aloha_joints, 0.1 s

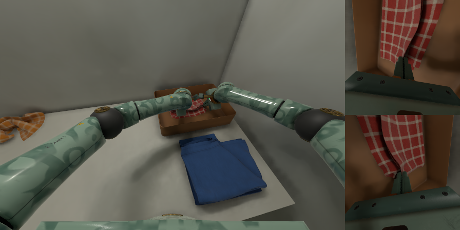R joints 78 33 -87 70 75 -54 -42, 676 -208 57, 53 15 -84, 82 18 55, 2. L joints 76 -4 -87 55 60 -82 13, 635 -34 57, 55 4 -83, -82 -17 -55, 2. Torso joints 319. Base. Head 0 49. Camera 152 -1 552, 66 0 -75, 0 -100 0
[1.321, -0.071, -1.513, 0.966, 1.051, -1.429, 0.226, 0.02, 1.354, 0.581, -1.518, 1.228, 1.301, -0.951, -0.739, 0.02, 0.319, 0.000, 0.000, 0.000, -0.001, 0.850]

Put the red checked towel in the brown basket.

[1.296, -0.070, -1.533, 0.986, 1.016, -1.436, 0.268, 0.00, 1.323, 0.601, -1.519, 1.257, 1.242, -0.908, -0.714, 0.00, 0.319, 0.000, 0.000, 0.000, -0.001, 0.850]
